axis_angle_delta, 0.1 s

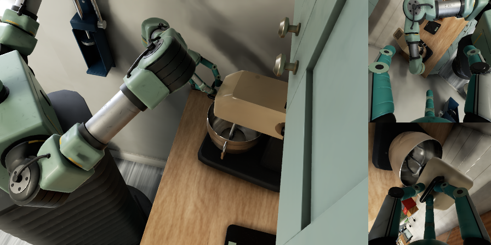R 561 -105 292, 44 -66 -61, 35 -50 79, 21, tips 0 -20 146, 16 9 146, -15 9 146. L 301 87 638, 22 -65 -73, -95 -30 -2, 142, tips 0 82 147, 71 -41 147, -71 -41 147. Camera 202 -584 971, 26 50 -82, 86 -50 -3

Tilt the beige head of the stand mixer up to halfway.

right position: 0.1 0.0 0.0; gripper: 2.3; thumb: 0.0 -0.3 0.0; index: 0.3 0.2 0.0; middle: 0.3 -0.2 0.0
left position: 0.1 0.0 0.0; rotation: 0.94 -0.35 -0.03 0.1
